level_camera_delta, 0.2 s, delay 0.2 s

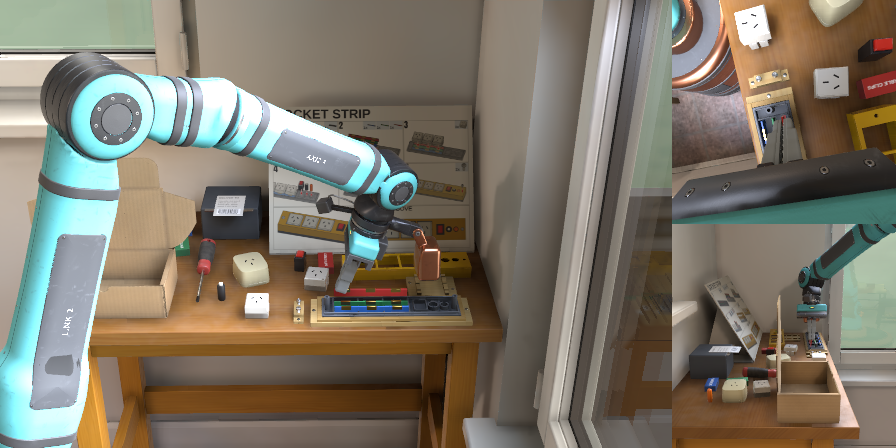R 13 864 1395, -34 94 0, -1 -1 100, 2. Base. Camera 918, 0 47 88, 100 0 0

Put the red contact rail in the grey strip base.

R499508501500500500499 B500500500
